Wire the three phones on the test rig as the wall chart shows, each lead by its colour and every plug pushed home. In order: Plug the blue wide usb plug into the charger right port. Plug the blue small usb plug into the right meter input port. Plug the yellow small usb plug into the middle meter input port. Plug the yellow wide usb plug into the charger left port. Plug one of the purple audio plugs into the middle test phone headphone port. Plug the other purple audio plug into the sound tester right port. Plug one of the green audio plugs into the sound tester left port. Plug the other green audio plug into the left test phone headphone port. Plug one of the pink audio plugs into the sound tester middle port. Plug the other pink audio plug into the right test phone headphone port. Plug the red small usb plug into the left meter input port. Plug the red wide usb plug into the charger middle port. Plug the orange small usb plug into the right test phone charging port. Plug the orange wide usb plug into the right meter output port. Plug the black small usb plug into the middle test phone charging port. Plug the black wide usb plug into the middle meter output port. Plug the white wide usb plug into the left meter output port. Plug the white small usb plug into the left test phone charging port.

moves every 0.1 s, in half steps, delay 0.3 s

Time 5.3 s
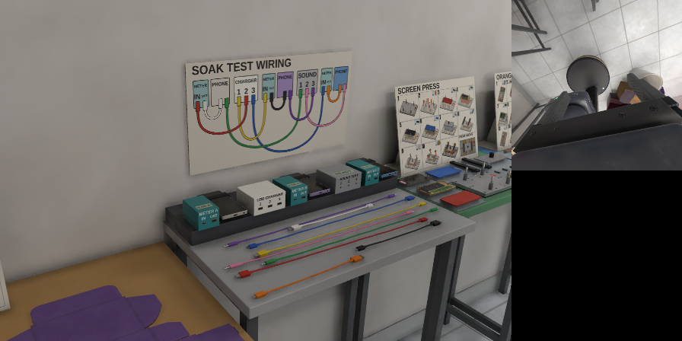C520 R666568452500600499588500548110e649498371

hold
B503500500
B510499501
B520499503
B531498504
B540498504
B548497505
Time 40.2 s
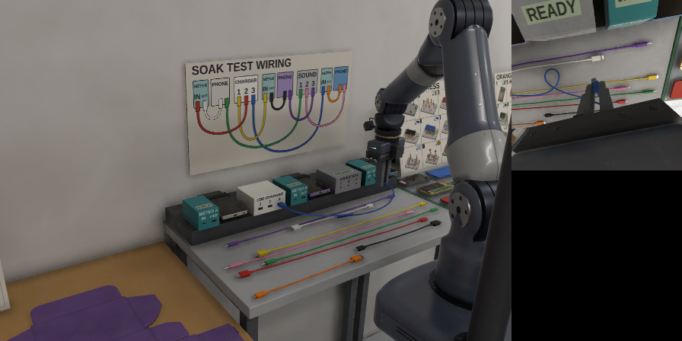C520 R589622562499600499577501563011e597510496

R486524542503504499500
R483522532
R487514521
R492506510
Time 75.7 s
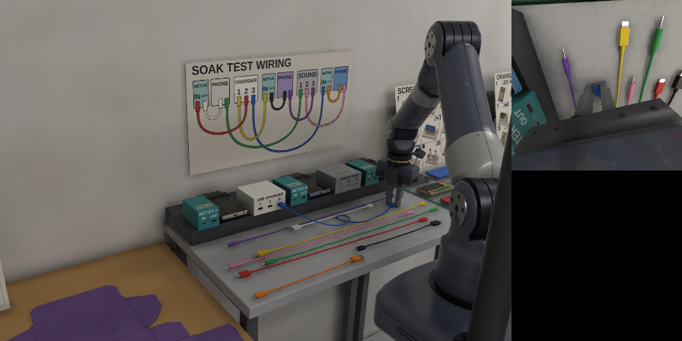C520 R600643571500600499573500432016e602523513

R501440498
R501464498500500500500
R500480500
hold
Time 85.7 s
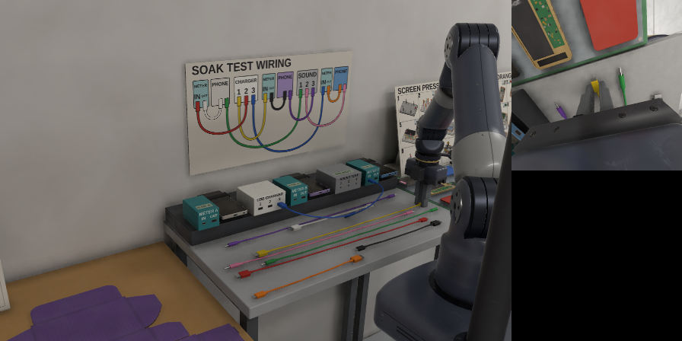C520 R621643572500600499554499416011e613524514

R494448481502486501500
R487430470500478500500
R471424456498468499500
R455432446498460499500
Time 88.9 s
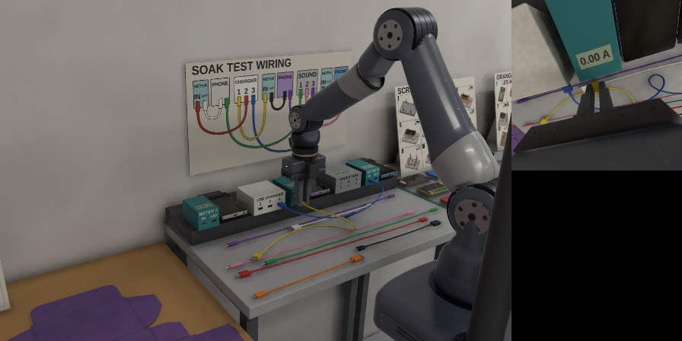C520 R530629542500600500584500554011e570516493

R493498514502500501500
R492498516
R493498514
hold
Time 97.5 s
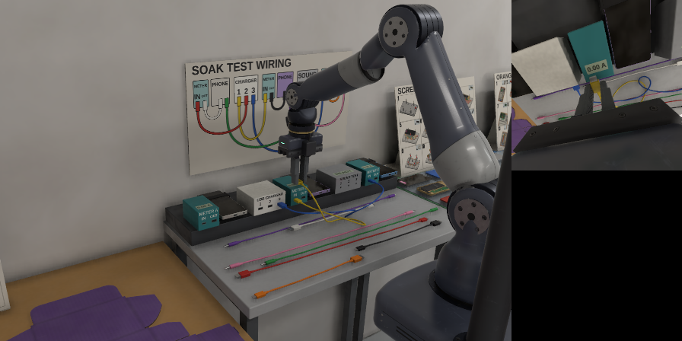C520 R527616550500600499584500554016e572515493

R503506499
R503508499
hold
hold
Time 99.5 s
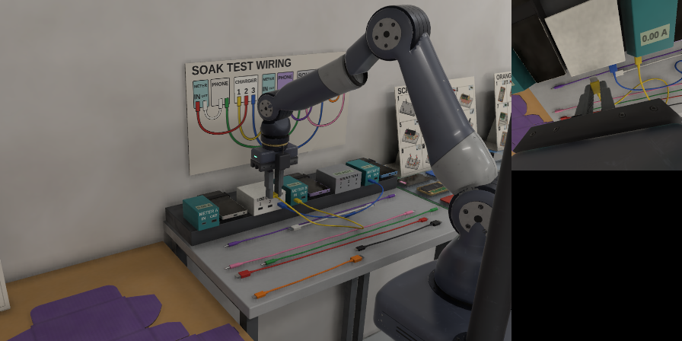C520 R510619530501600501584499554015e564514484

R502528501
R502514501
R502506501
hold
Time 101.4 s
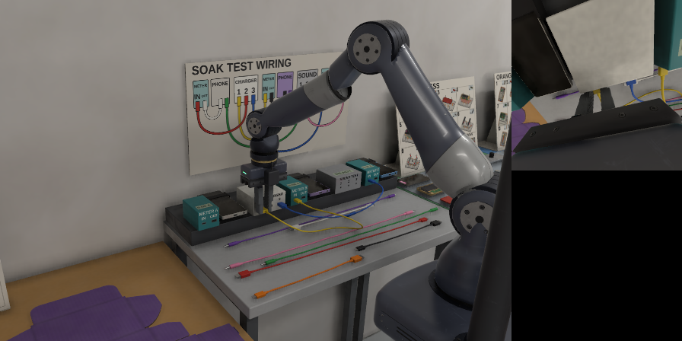C520 R505629531501600499584499554015e557522489

R502498501
R503498499
hold
hold
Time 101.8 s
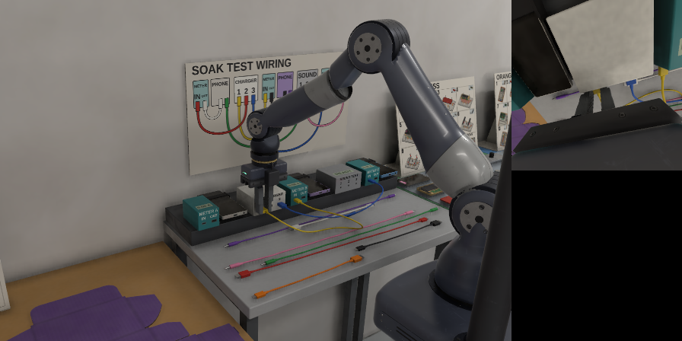C520 R505629531501600500584500554015e557521489

R502498501500500500514
R502498501500500500505
hold
hold
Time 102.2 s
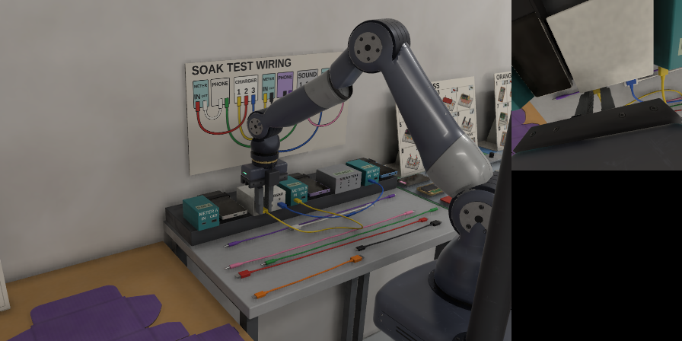C520 R504629531500600500584499554019e557521488

R503492499
R503482497
R503466492500492500520
R496450486500478500500
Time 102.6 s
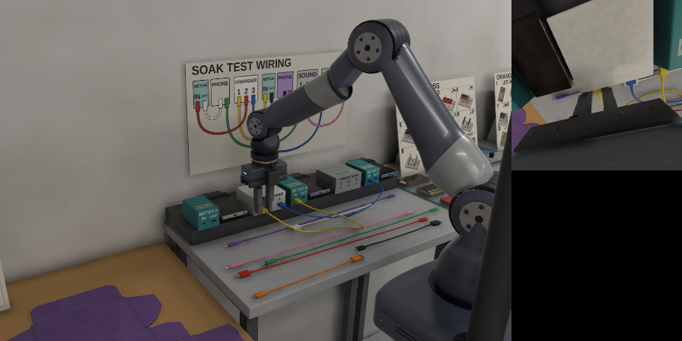C520 R504629531501600500584499554020e557521488

R488452479500462500500
R480468472500446500500
R474486472500438500500
R472494471500434500500
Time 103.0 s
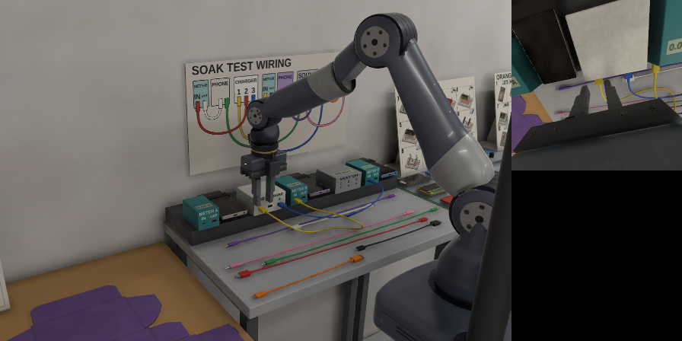C520 R504621529500600501577499563034e559518486

R472496471500434500500
R472496471500434500500
R472498471498434499500
R472498471500434500500
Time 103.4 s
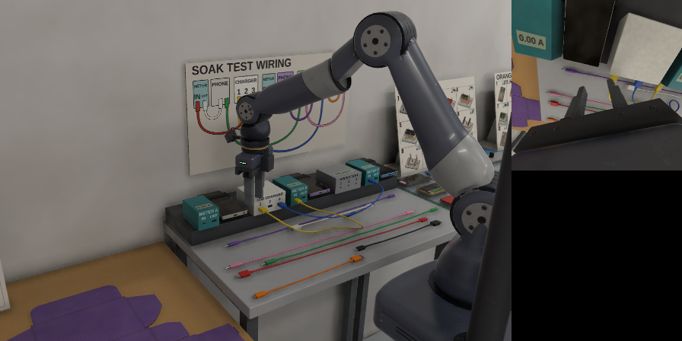C520 R498618523501600501540499592040e558517482

R474500472500434500500
R474506472499434502500
R475516474499438502500
R477528475500444500500
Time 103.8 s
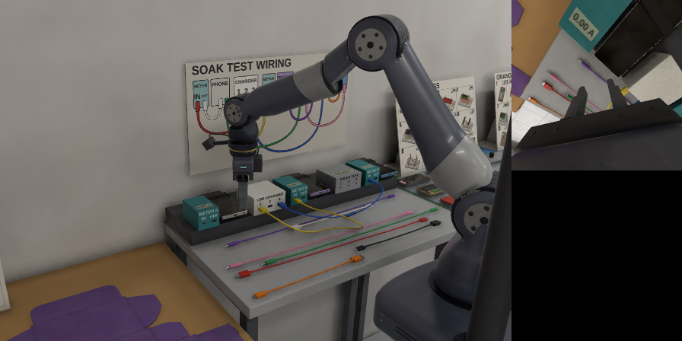C520 R491618517501600501491499600040e555519480

R484532484500462500500
R494528492500482500500
R501518498
R502508501
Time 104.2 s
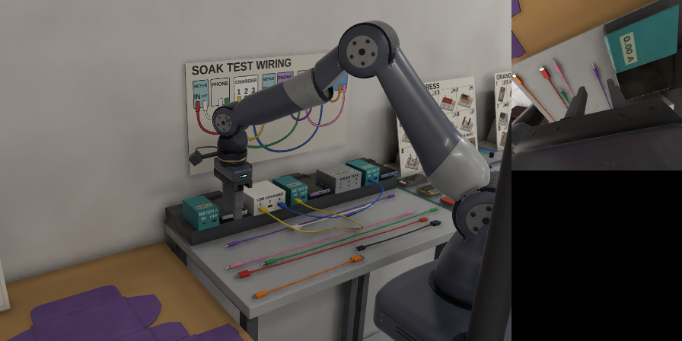C520 R485623512501600500449500586040e550521478

R502500501499500502500
hold
R504498499
hold
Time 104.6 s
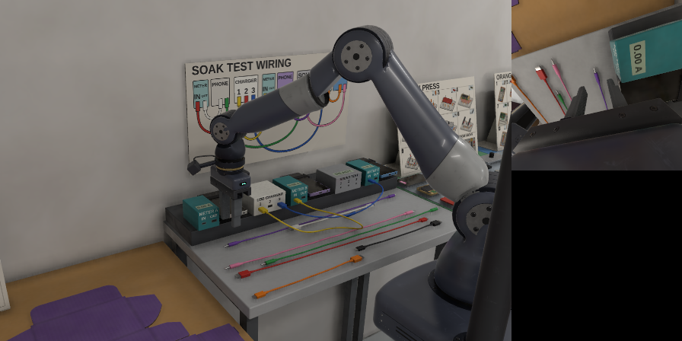C520 R484626511501600500445500583040e548524479

hold
R504506501502500501475
R506516502504500501500
R508532501507500504500
R510544501508500507500
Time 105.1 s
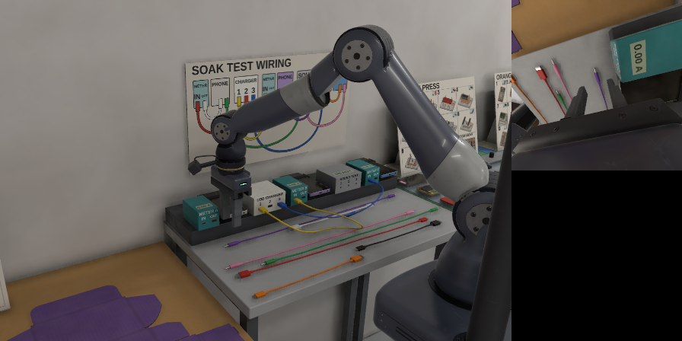C520 R484627511500600500445500583040e548523479

R508546501507500504500
R506540502505500504500
R503534503
R503526503502500501500
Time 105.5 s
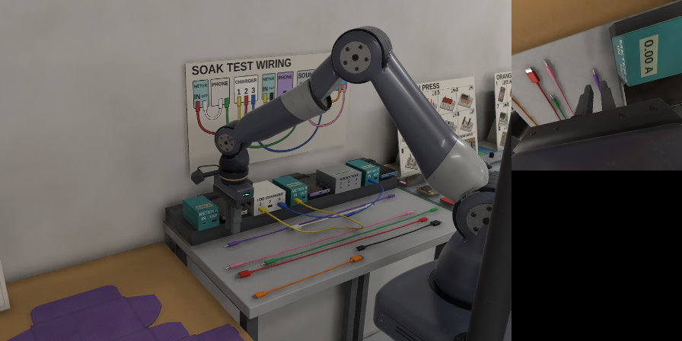C520 R485633512498600504445495583015e547524479

R502516501
R502508501500500500485
hold
hold
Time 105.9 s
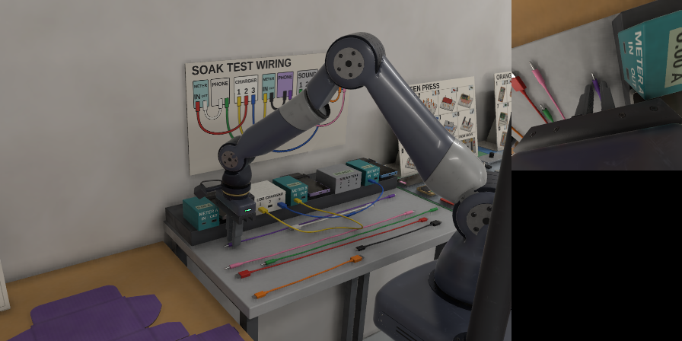C520 R486641512496600507445492583015e544527480

R503500499
hold
hold
R508490494498504499500
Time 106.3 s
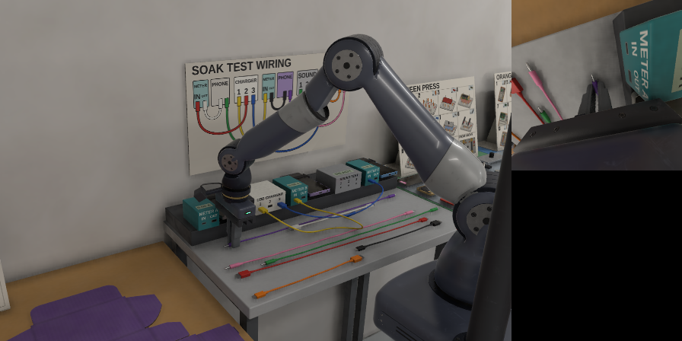C520 R486643512496600507445492583007e544528480

R517474487498508499500
R531450479496512499500
R546434471493518496500
R564426473491530495500
R579432481492538497500
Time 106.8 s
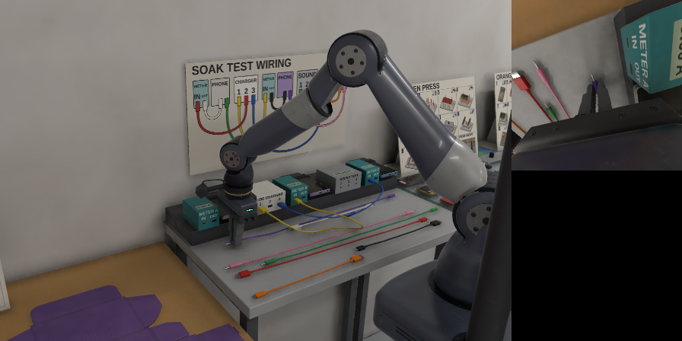C520 R488639510497600506448493585007e546526479

R592448496494546498500
R602466510496554499500
R606482524498556499500
R605492532499556497500
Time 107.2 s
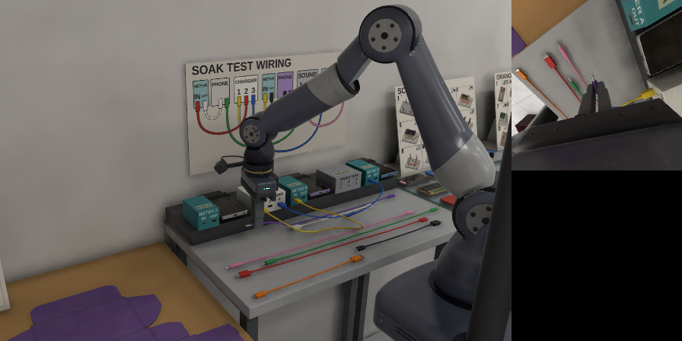C520 R502624505499600501470499595007e558514474

R603496538499556497500
R601496545500556500500
R597496555502556501500
R590498563501556498500
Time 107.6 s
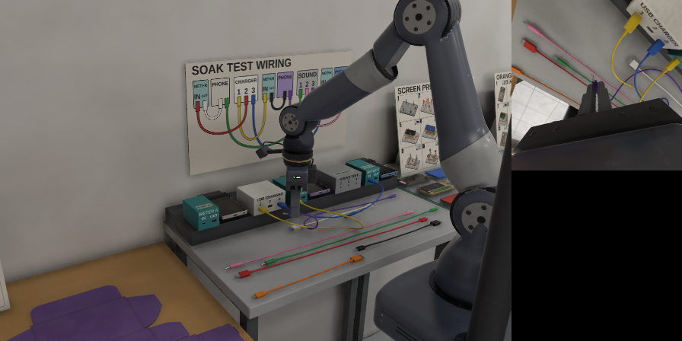C520 R525621510500600500512500599007e573506473

R580502574501554498500
R571504584501552498500
R562506591501548498500
R552508594501544498500
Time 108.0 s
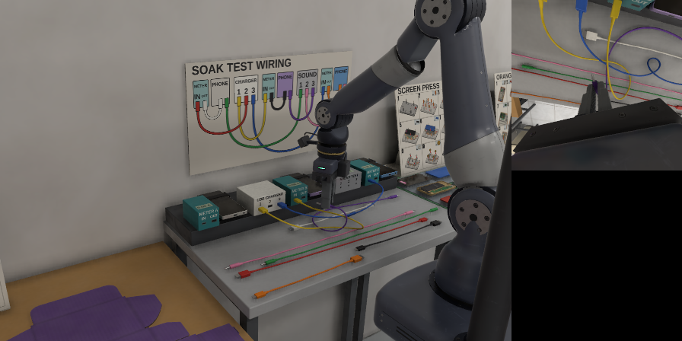C520 R545621522500600499552501585007e583504475

R536514584501536498500
R518518572503526499500
R499522559502514501500
R488526547
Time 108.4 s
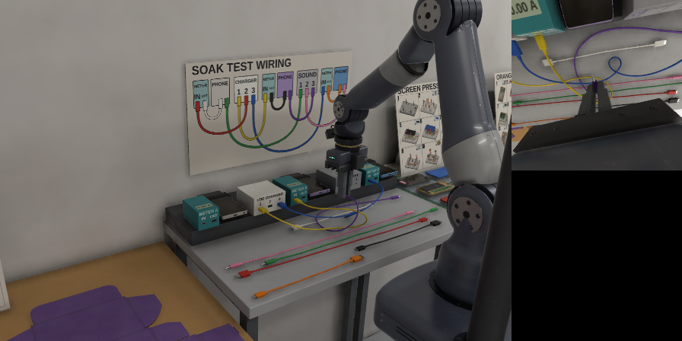C520 R558622541500600499579500562007e586506485

R484522533500502500500
R486514523
R492508512
hold
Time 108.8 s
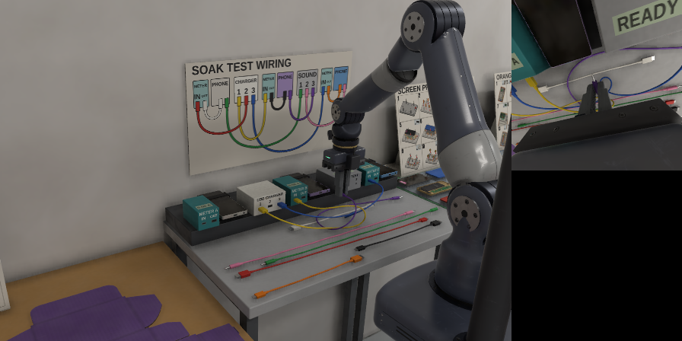C520 R557627553500600499584500554007e584512495

R500500500
hold
hold
hold
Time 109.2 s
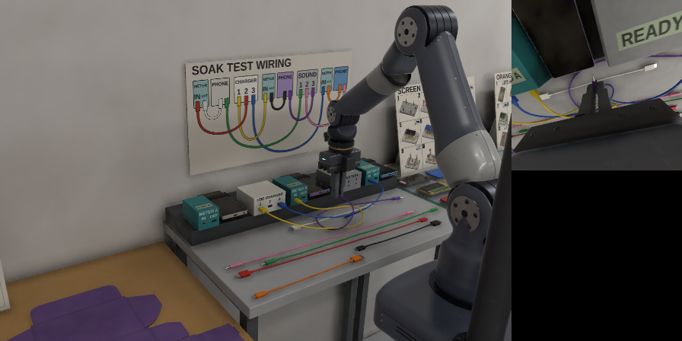C520 R556629556500600499584500554007e582515499

hold
hold
R501498498
hold
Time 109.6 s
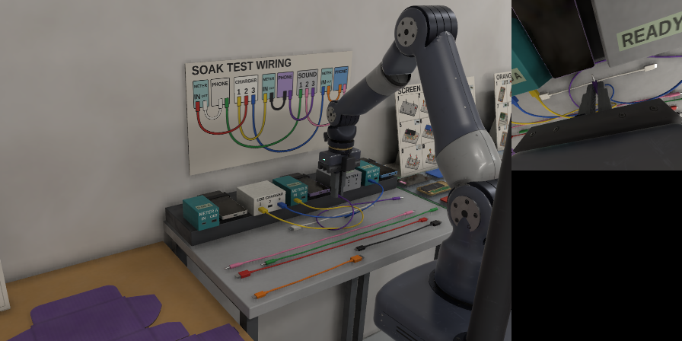C520 R556629556500600499584500554007e582515499

R501500498
R501500498
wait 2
R498498506
R494498511
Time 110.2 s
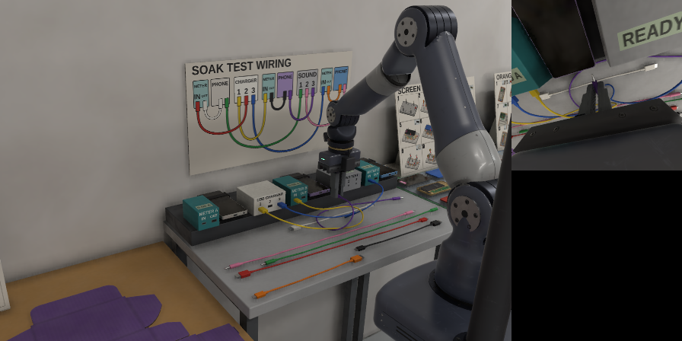C520 R556629556500600499584500554007e582515499

R491500514
R490500516
R490498516
R490498516
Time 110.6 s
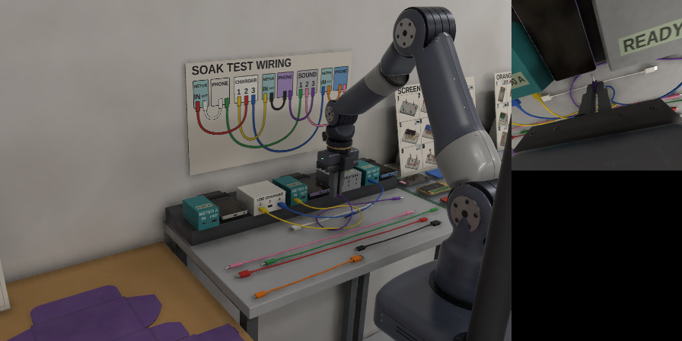C520 R555629557500600499584500554007e582515499

R490498518
R490498518
R493498514
hold
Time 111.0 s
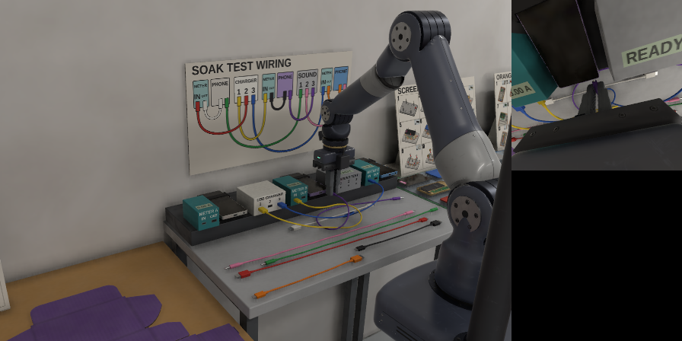C520 R553629560501600498584500554007e580517502

R498498506
R499498504
R502498501
R503498499
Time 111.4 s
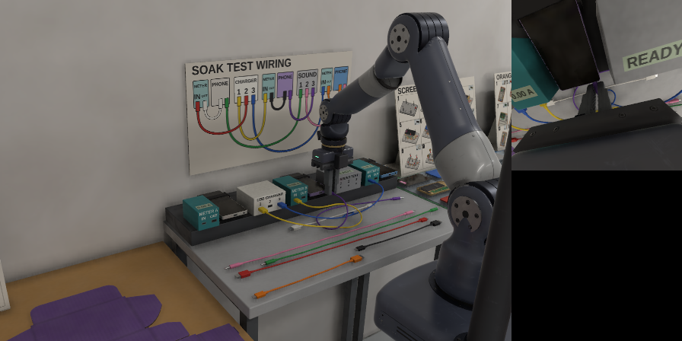C520 R552629561501600498584500554007e580518503

hold
hold
hold
R503498499502500501515
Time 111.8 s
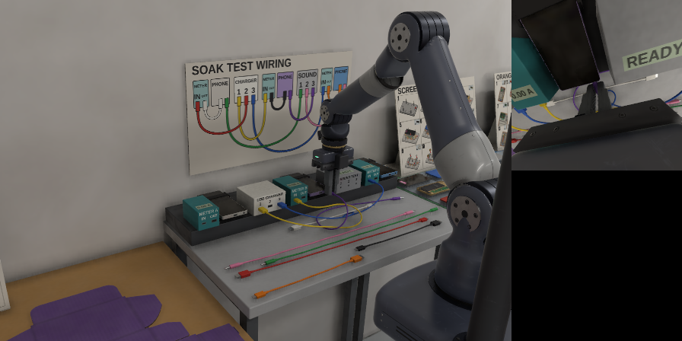C520 R552629561500600499584500554007e580518502

R503498499502500501506
hold
hold
R501496498
R501486496
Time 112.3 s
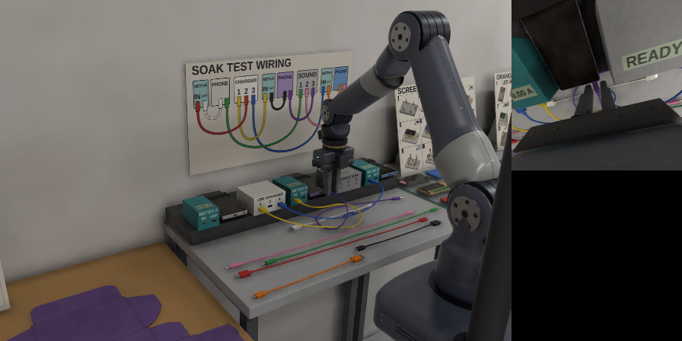C520 R552629561500600500584500554020e580517502

R506474496500502500526
R519456500500512500500
R534446505500526500500
R552460516500544500500
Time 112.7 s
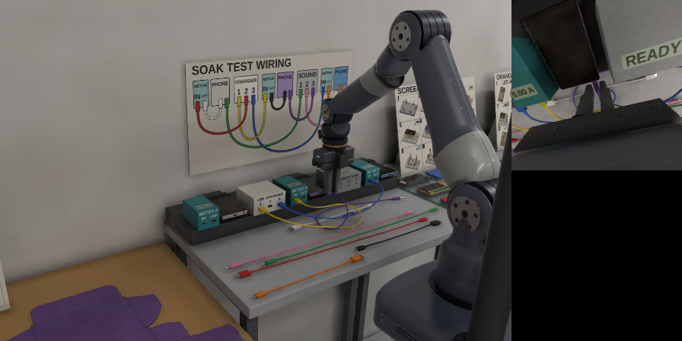C520 R552628561500600500584500554013e580517501

R566484525498560499500
R571496529498568499500
R572498529500570500500
R572498529502568501500
